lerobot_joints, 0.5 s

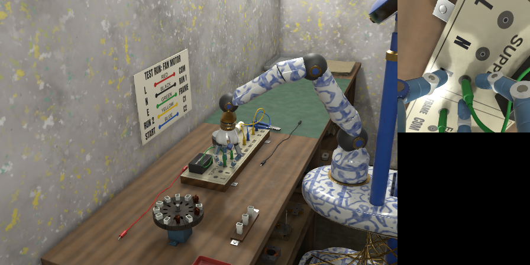R joints -35 24 -13 96 3 56 23, 505 195 59, 9 -1 -100, 100 -1 9, 37, tips 0 -31 146, 20 13 146, -21 13 145. Torso joints 404. Base. Camera -113 1569 866, 43 -81 -41, -89 -45 -6
{"j1.pos": -34.9, "j2.pos": 23.9, "j3.pos": -12.7, "j4.pos": 96.4, "j5.pos": 3.0, "j6.pos": 55.6, "j7.pos": 22.5, "grip.pos": 26, "thumb_x.pos": 0.0, "thumb_y.pos": -31.0, "thumb_z.pos": 146.3, "index_x.pos": 20.1, "index_y.pos": 12.8, "index_z.pos": 145.6, "middle_x.pos": -20.5, "middle_y.pos": 13.0, "middle_z.pos": 145.4, "t1.pos": 403.9, "forward.pos": 0.0, "left.pos": 0.0, "turn_left.pos": 0.0}

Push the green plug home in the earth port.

{"j1.pos": -34.7, "j2.pos": 23.6, "j3.pos": -12.8, "j4.pos": 94.7, "j5.pos": 2.8, "j6.pos": 57.6, "j7.pos": 22.3, "grip.pos": 21, "thumb_x.pos": 0.0, "thumb_y.pos": -23.0, "thumb_z.pos": 146.3, "index_x.pos": 18.7, "index_y.pos": 10.9, "index_z.pos": 146.8, "middle_x.pos": -19.1, "middle_y.pos": 10.9, "middle_z.pos": 146.8, "t1.pos": 404.0, "forward.pos": 0.0, "left.pos": 0.0, "turn_left.pos": 0.0}
